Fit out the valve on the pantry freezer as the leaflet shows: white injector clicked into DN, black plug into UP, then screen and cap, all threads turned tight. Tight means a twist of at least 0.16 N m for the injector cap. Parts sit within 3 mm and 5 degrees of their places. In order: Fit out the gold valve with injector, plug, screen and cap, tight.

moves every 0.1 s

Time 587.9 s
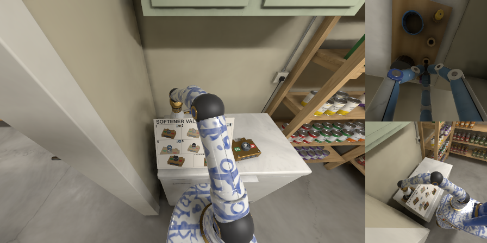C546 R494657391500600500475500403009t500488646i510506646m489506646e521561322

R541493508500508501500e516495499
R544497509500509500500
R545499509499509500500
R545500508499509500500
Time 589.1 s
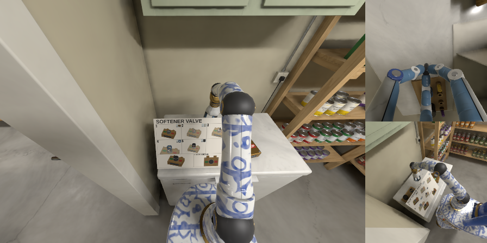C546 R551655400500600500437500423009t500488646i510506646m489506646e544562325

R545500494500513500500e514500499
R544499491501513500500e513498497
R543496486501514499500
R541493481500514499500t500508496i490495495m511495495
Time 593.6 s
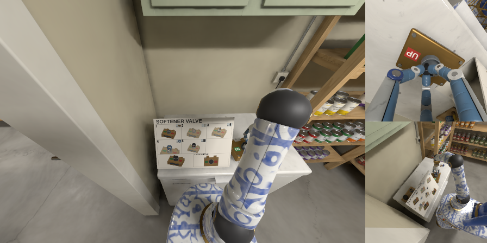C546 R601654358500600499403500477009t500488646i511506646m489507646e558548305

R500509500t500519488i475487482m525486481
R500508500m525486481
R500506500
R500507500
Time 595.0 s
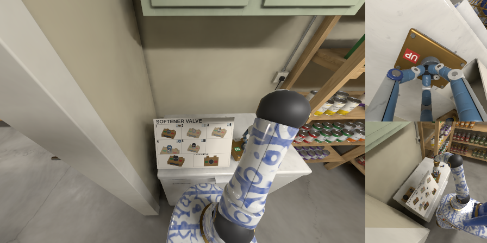C546 R601656358500600499403500477009t500488645i511506647m490507646e558549305

R500497501t500499500i501501500m499501500
R500495500t500499499i501501499m499501499
R500492500t500498499i501501499m498501499
R500487500t500494500i504503499m495503500
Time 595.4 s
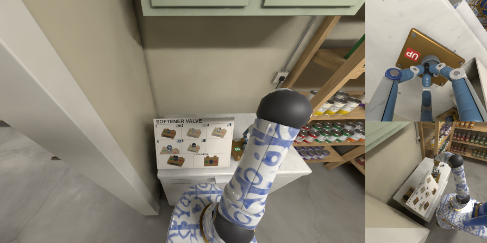C546 R601654358500600499403500477013t500486645i513508646m488508646e558548305

R499484503t500487501i510506500m489505501
R494484512t500483502i514508501m486507501
R490486523t500483501i515508500m485508500
R484489536500499500500i510506500m489506500
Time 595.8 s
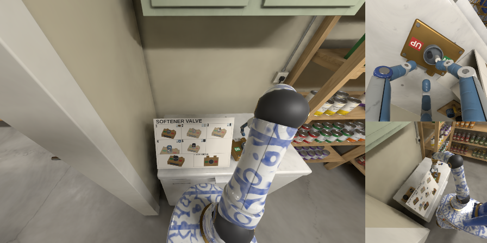C546 R598647365500600499403500476047t500468647i527516646m473516646e556548305

R480492544
R477494547501499500500
R475494547501499500500
R472495545501498500500
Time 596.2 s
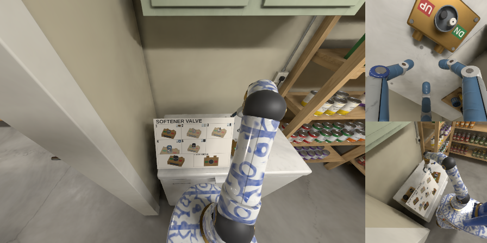C546 R587644385500600499403500475056t500464646i531518646m469518646e554554314

R468496541501498500500
R462498535501498500500
R456500528501498500500
R452502518501498500500e478504508
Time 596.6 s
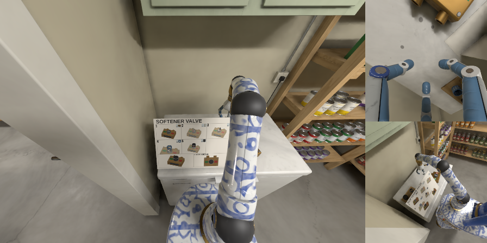C546 R570644399500600500404500472056t500464646i531518646m469518646e549560322

R449503510500498500500e475500503
R447503506500498500500
R447504504
R448505504
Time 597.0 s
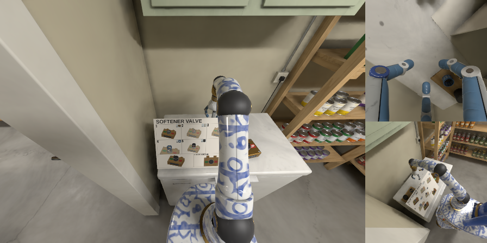C546 R547646401500600500405500470056t500464646i531518646m469518646e539560323

R448505504500499500500
R447505504500498500500
R447505505
R448507505
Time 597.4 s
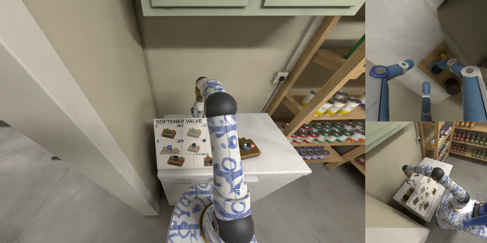C546 R525648403501600499405500468056t500464646i531518646m469518646e530562324

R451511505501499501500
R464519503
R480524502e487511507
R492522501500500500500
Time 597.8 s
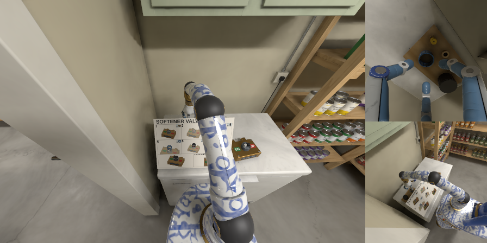C546 R511656404500600500405500467056t500464646i531518646m469518646e523567327

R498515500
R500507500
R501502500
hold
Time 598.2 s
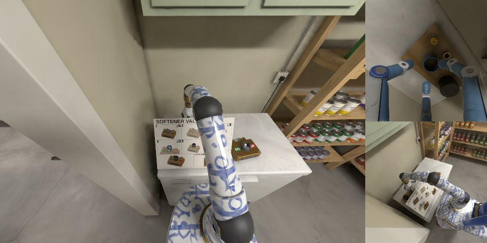C546 R511659404500600500405500467056t500464646i531518646m469518646e522568328

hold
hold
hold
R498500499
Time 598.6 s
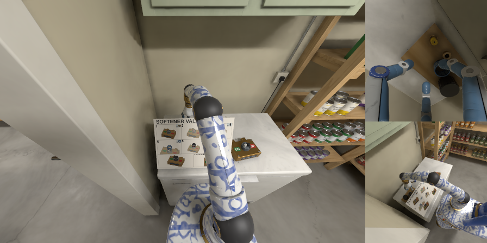C546 R511659404500600500405500467056t500464646i531518646m469518646e522568328

R491500497500504500500
R483499494500509500500
R480499492500511500500
R480500492500511500500
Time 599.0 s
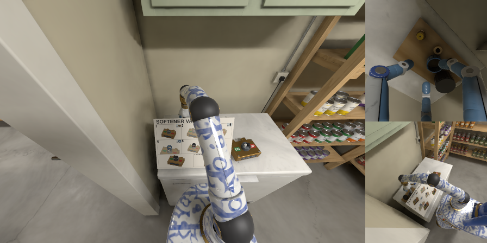C546 R504659401500600500402500479056t500464646i531518646m469518646e519567326

R484500495500508500500
R489500497500505500500
R495500498500503500500
hold
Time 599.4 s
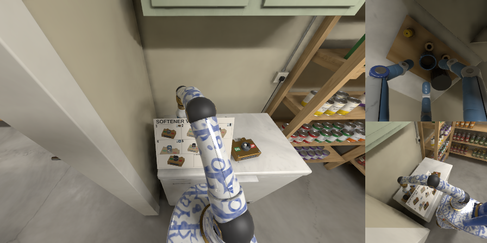C546 R500659400500600500401500486056t500464646i531518646m469518646e516567325

hold
R500500500
R500501500
R499507499500503500500
R498515499500505500500
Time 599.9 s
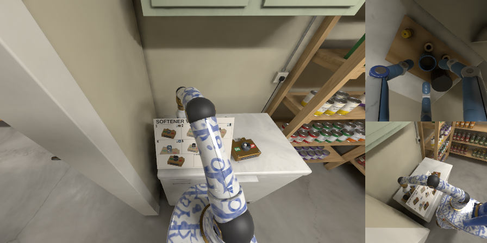C546 R500662399500600500401500489056t500464646i531518646m469518646e516567325

R498521499
R499522500500501500500
R499518500
R500513500
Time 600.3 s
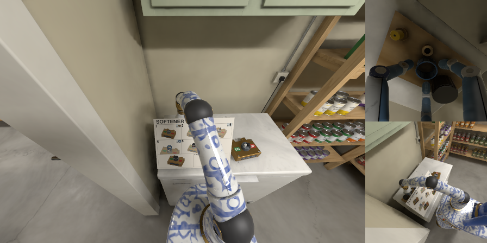C546 R499670399500600500400500491056t500464646i531518646m469518646e515571328

R500506499
hold
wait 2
Rt500504500i496497500m504497500
hold
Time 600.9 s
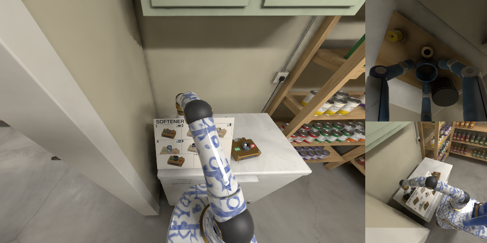C546 R499671399500600500400500491056t500465646i531518646m469518646e515571328

Rt500504500
Rt500504500i496498500m504498500
Rt500504500i496498500m504498500
Rt500504500m504498500
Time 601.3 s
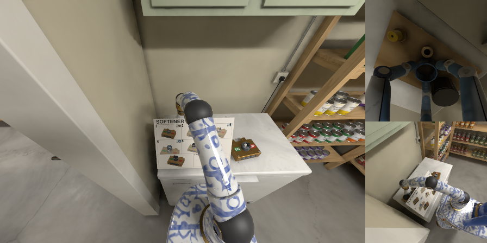C546 R500671399500600500400500491044t500470646i526515646m474515646e515571328

Rt500502500i501500500m504498500
Rt500502499i497498499m504498499
Rt500505498i492495497m507496497
Rt500509497i487493495m510494495
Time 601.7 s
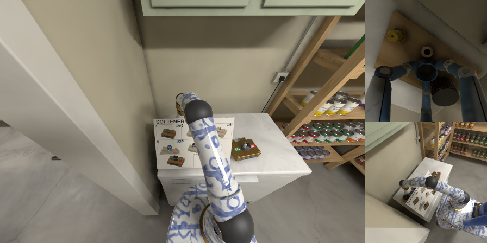C546 R500671399500600500400500491041t500471646i525514646m476514647e515571328

R500496500i489494496
R500490500
R501482500
R501474500
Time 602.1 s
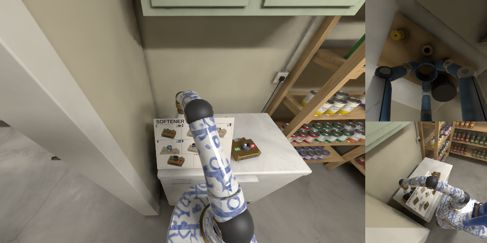C546 R500667399500600500400500491040t500472646i524514646m476514646e515570327

R510474502m509494497
R526480504
R540489507499499500500
R546495507
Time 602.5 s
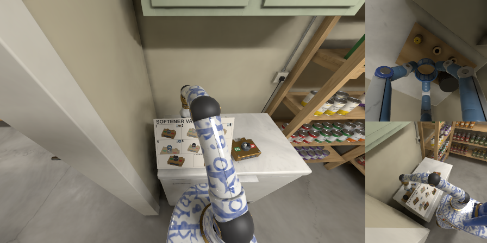C546 R509658401500600500400500491040t500472646i524514646m476514646e520566326

R547499507500498500500e518500505
R546500507
R546500506500499500500
R548500505500499500500
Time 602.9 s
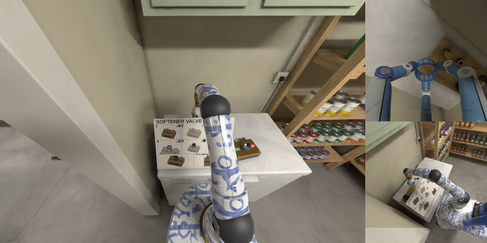C546 R529658404500600500401500488040t500472646i524514646m476514646e529567328

R548500503500498500500
R547500501
R547500500500499500500
R548499498500498500500
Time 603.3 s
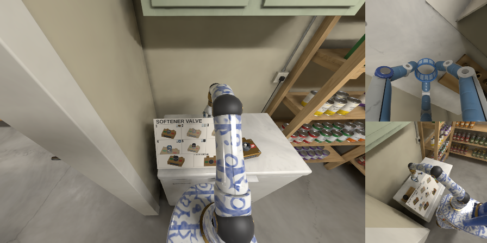C546 R550658405500600500401500486040t500472646i524514646m476514646e539568330

R547499495
R546498492501498499500
R544495487
R542490482500498500500e515491491
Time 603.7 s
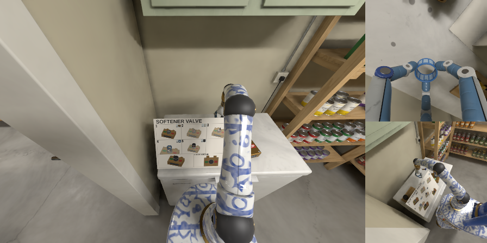C546 R569657402500600500401500483040t500472646i524514646m476514646e548567328

R539486477
R535484473500498500500
R531484469i491493496m510495496
R528485465499498500500
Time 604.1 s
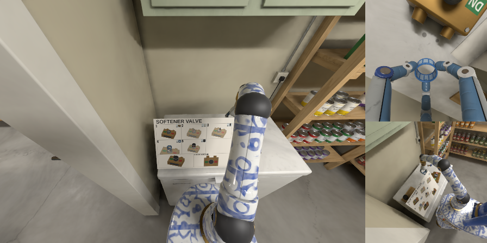C546 R583652393500600501402500481040t500472646i524514646m476514646e554560321

R524488461
R520491459500499500500
R516494456500499500500
R513497455499498500500
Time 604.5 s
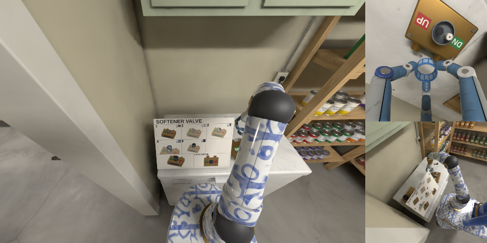C546 R593648376500600501402500479040t500472646i525514646m477514646e556551309

R509499459
R507501466499499500500
R505503475
R503507486
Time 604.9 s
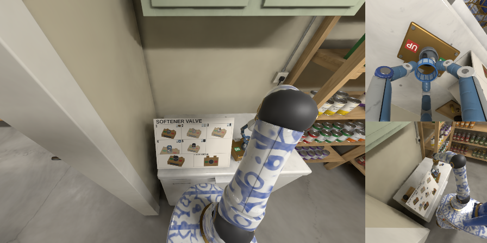C545 R598648359500600501403500477040t500472646i525514646m477514646e556546301

R501507494
Ri490494496m508494497
hold
hold
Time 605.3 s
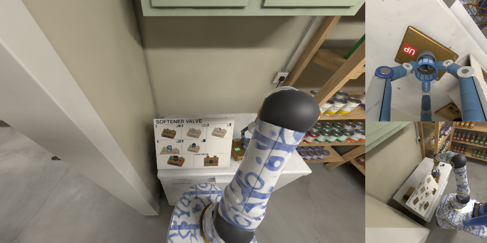C546 R598650357500600500403500477040t500472646i524514646m476514646e556546300

R500501500501500501500
R500503500502500501500
R500504499503500501500
R499505499504500501500
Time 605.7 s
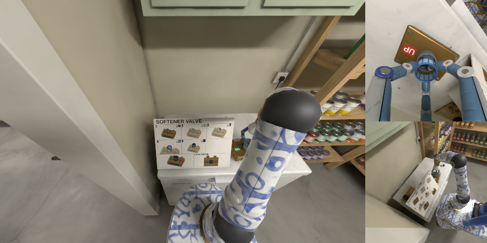C546 R598651357499600502403500477040t500472646i524514646m476514646e557546300

R500505499504500501500
R500505499503500501500
R500505500503500501500
R500505500503500500500
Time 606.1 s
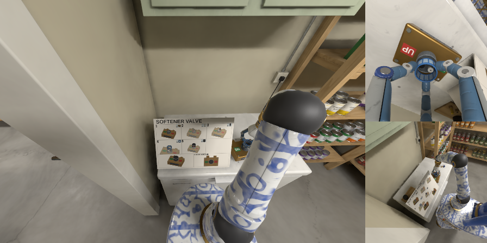C546 R598653357498600507403499477040t500472646i524514646m476514646e558545299

R500504499502500500500
R500503499
R500502500501500500500
R500501499
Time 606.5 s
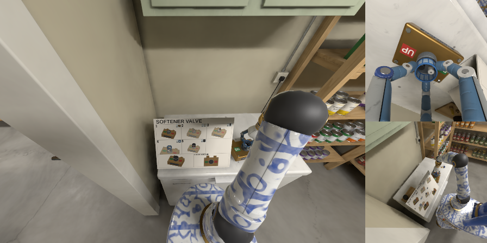C546 R598655357498600509403500477040t500472646i524514646m476514646e558545298

R501500498
R501501498
R500501499497500500500
R499501501494500499500
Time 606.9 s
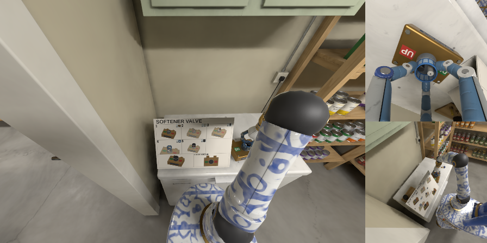C546 R598655356498600508403500477040t500472646i524514646m476514646e558545299

R499502503493500498500
R500503503494500498500
R500503502496500499500
R500503501
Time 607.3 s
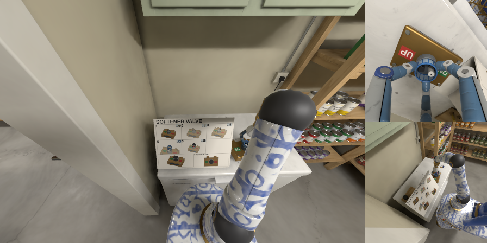C546 R598656357500600500403500477040t500472646i524514646m476513646e558547303

R500502500499500500500
hold
hold
R500500500t500506498i493495498m507496498
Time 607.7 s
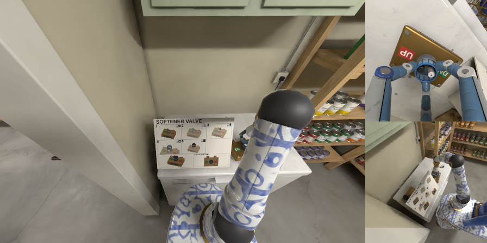C546 R598657357500600499403500477040t500472646i524514646m476513646e558548304

Rt500502499i498498499m502499499
R500499500t500499500i501500500m499500500
Rt500499500i501501500m499500500
R500499500t500498500i501501500m498501500
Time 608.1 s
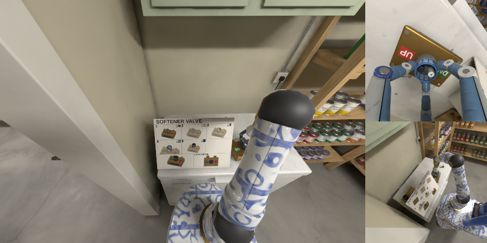C546 R598656357500600499403500477043t500470646i526515646m475514646e558548304

R500498500t500498500i502501500m498501500
R500495500t500494500i505503500m495503500
R500491500t500489500i510506500m490506500
R500486500t500489500m490506500
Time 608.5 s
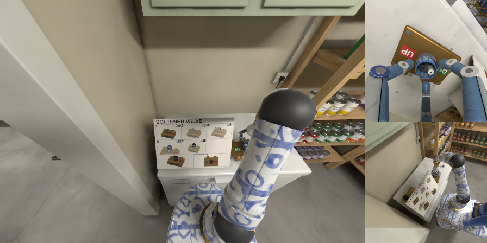C546 R598654357500600499403500477059t500462646i532519646m468518646e557547303

R500484500i507504500
R499483503
R498484508501500500500
R495485515504499498500
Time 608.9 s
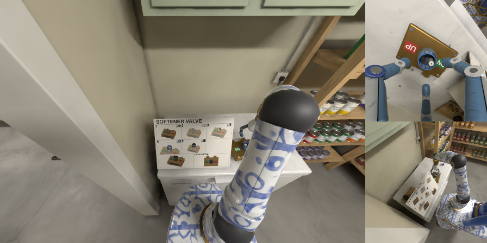C546 R597647359500600500403500477069t500457646i537521646m463521646e556546300

R492487523507499497500
R489485534510498496500e489498500
R486483543512498495500
R483482546513498494500
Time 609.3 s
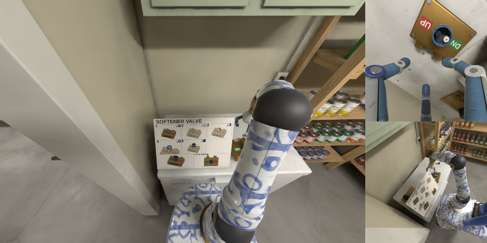C546 R592640375507599515404510475070t500457646i537521646m463521646e552545300

R482482546515498494500
R480484545517498495500
R477486542518497495500
R475488538518497496500
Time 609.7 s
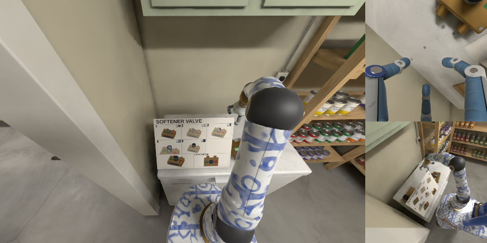C546 R583633395513592538406523475070t500457646i537521646m463521646e548544300

R474490533519497496500
R473493528520497497500
R472496523520497498500
R472498519519496498500
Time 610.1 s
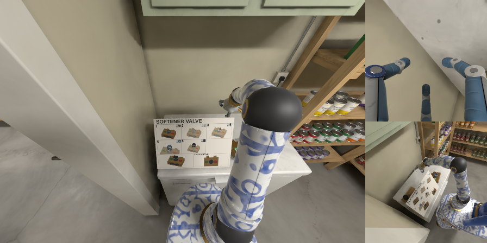C546 R571630407514577562408533479070t500457646i537521646m463521646e545543298

R472499517518496499500
R464501515512496501500
R456503514505495503500
R452506510499495504500
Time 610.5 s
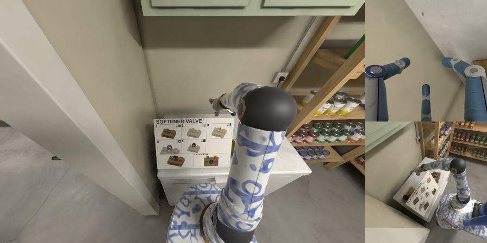C546 R555630413508568573408534478070t500457646i537521646m463521646e543543299

R454508504494496504500
R457508500489496504500
R459509499484496504500e479507512
R459509498482496504500
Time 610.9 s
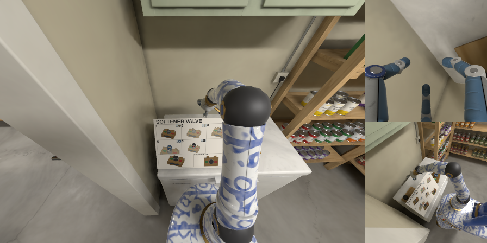C546 R536634413500580559408523468070t500457646i537521646m463521646e535545303

R456509498482496503500
R455511496482497502500
R452513495481497501500
R450514494481497500500
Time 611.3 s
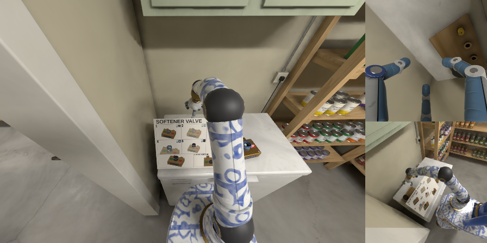C546 R516640410495593535410511458070t500457646i537521646m463521646e527551311

R450514494482497499500
R449514495483498499500
R449514495484498498500e472534525
R453516495484497497500
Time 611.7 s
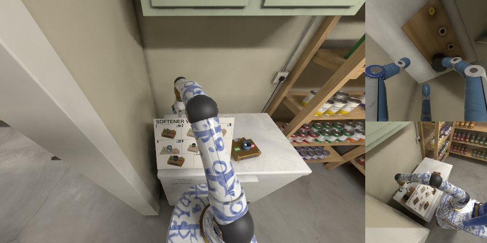C546 R494646407498599511411503454070t500457646i537521646m463521646e516563321

R459519496485497497500
R472524498491499498500
R483527498
R493522498
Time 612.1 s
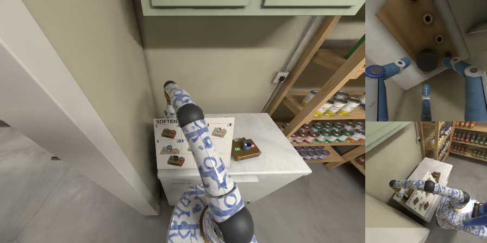C546 R483656405501600500412500452070t500457646i537521646m463521646e509577329

R498516499500500501500
R500508500
hold
hold
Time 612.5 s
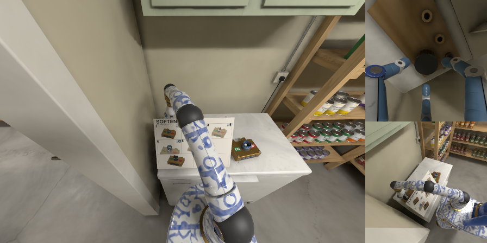C546 R483659405500600500412500452070t500457646i537521646m463521646e508578330

R500506500
R499513499
R499518499
R500519500
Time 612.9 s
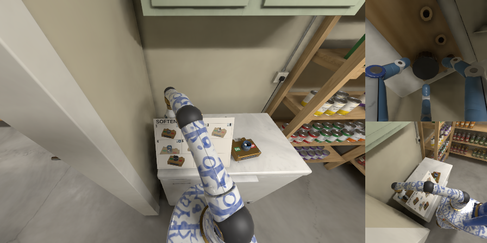C546 R483665405500600499412500452070t500457646i537521646m463521646e508579330

R501516500
R500511500
hold
R500502500
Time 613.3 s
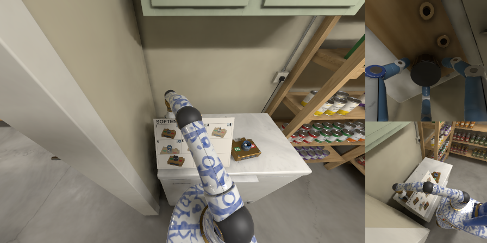C546 R483669405500600500412500452070t500457646i537521646m463521646e508581331

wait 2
Rt500502500i498499500m502499500
Rt500505500i496498500m504498500
hold
Rt500505500i496498500m504498500
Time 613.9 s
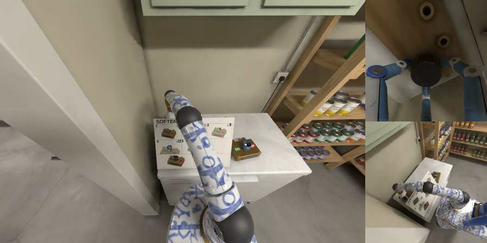C546 R483669405500600500412500452063t500461646i534520646m466520646e508581331

Rt500505500i496498500m504498500
Rt500505500i496498500m504498500
Rt500505500i496497500m504498500
Rt500501500i500499500m500499500
Rt500504499i494496499m506496499
Rt500508497i489494496m511493496
